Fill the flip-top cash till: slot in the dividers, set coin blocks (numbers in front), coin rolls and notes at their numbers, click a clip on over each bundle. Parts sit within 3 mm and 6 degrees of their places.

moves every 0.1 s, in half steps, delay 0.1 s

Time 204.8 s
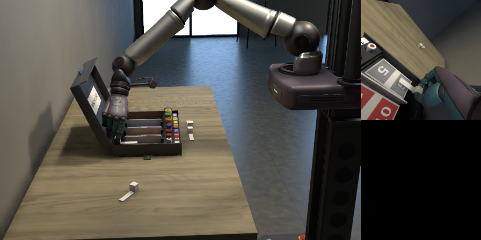C523 R450664593483598498503499400004t516534624i516561625m506545563r490543556l478542551e521560646

R502476502
hold
hold
hold
hold
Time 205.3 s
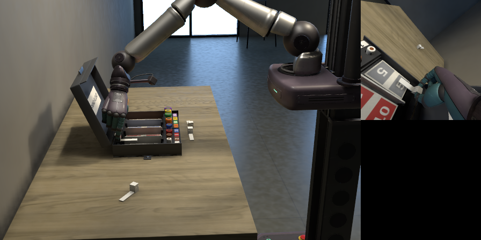C523 R450661593483599498503499400004t516534624i516561625m506545563r490543556l478542551e522558646

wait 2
R502504502498500502500
R502510504497502506500t504517494
R502516504
R502516502
R502514500
R502512500t501517494
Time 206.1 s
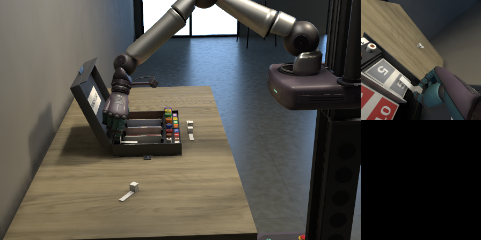C523 R450663594481598497502498400004t518534624i516561625m506545563r490543556l478542551e521559648

R502508502
hold
hold
hold
hold
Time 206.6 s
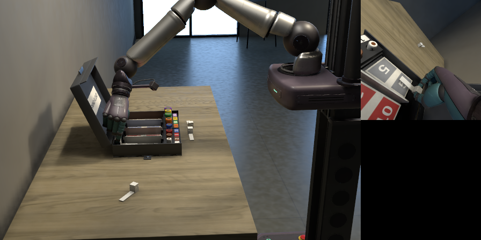C523 R450665594480598497502498400004t518534624i516561625m506545563r490543556l478542551e521560648

R502504504494488499500t501528488i504473488m500500501r500500501
R501508506490478499500t504541478i508461477
R501512506490480499500t504542476i508460475
R500512504t505542476r500500499
R500516500496494500500i509459475m500500499
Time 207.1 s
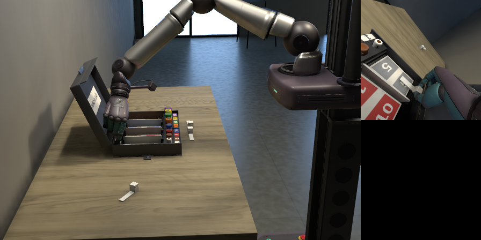C523 R450666594481598492510494401003t517535624i515561625m506545563r490543557l478542551e520564650

R498522498
R498528498
R498532496t504539477i509458474
R498532496
R498528496
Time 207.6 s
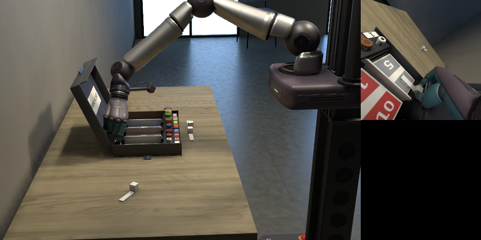C523 R450667594481598489513492401002t517537623i515562625m506545562r490543556l478542551e519567650

R500516496
R502504498
R504498498
R504494498
R504494498
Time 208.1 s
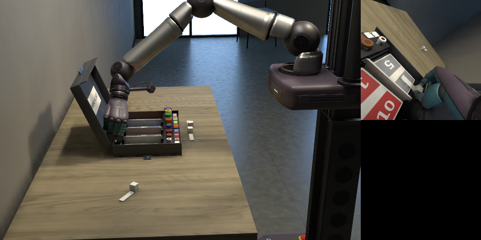C523 R450667594481598490513492401002t517537623i516563625m506545562r490543556l478542551e519567651

hold
hold
hold
Rt501521491i504476491
R502498498t501500500i500499500
Rt500498500i500502500
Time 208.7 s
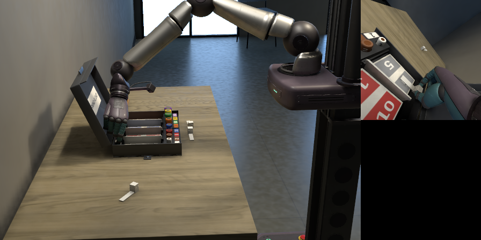C523 R450667594481598490513492401003t517536623i516563625m506545562r490543556l478542551e519566651

Rt500497500i500504500
Rt499492500i500507500m500500502r500499502l500499501
Rt498491500m500499507r500497503l500500503
Rt498493501i500501500m500498508r500498506l500499504
Rt499497501m500499507r500499504
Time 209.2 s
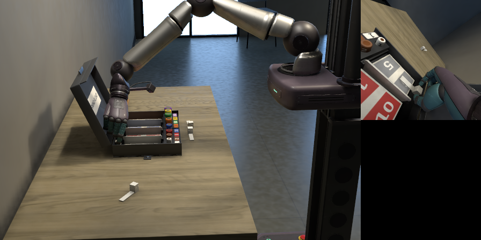C523 R450667594481598490513492401016t516526624i515570625m506544567r490541558l478541553e519566651

Rt499500501m500500502l501498505
R502494500t500499500i500501500m500500502r500500502l501498503
R506470497502504500500m500500502r500500502l501499503
R514446486502514500500r500500502
R539438457502542500500t500499500m500500502r500500502l500500502
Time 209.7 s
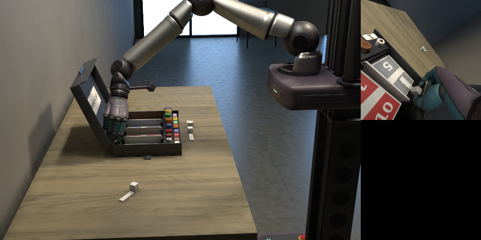C523 R450665594481598491512493401018t515524624i516570625m506543572r490540563l479539558e520565651

R565446425502572500500m500501502r500500502l500500501
R589466402502596498500r500500502
R598482393504610498500
R591494392504614498500
R578498394504616498500e540436330
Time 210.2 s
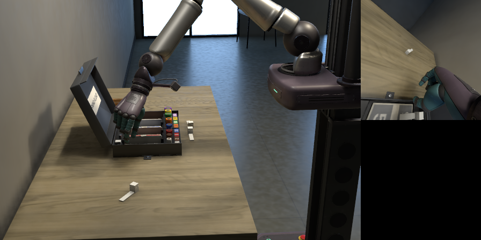C523 R464657577481598502458494409019t515523624i516570625m506544574r490540566l478539560e528545644

R558498394504614500500e543458307
R540498396504614500500e539486312
R521496395504614498500e526518332
R507498390501614496500
R494500386501614494500
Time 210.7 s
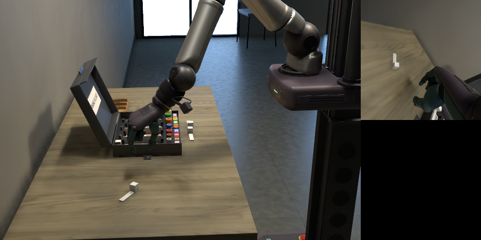C523 R472657556490598515406496467019t515523624i516570625m506544574r490540566l479539560e535538610

R484504385499614494500
R481514392499606494500
R480526406500594496500
R488538433500568496500
R493542463500542498500
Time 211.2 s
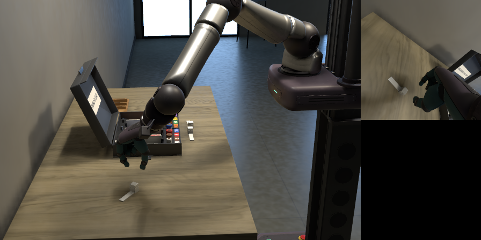C523 R468660533507598516409500542019t515523624i516570625m506544574r490540566l479539560e532565581

R498532486500520500500
hold
hold
hold
hold
